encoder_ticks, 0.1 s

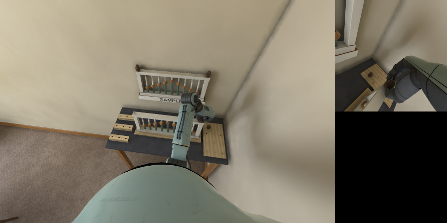R joints 22 22 93 -35 -98 61, 567 -317 1057, 1 0 -100, -6 -100 0, 23, tips 18 34 149, 31 77 150, 8 77 149, -14 52 68. Torso joints 830. Base. Head -9 53. Camera 103 -11 1803, 60 -10 -79, -16 -99 0
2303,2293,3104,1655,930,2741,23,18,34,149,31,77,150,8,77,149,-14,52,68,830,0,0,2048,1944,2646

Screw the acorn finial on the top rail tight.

2286,2355,3004,1603,838,2925,8,22,51,145,30,70,148,8,72,148,-14,51,68,830,0,0,2048,1945,2647
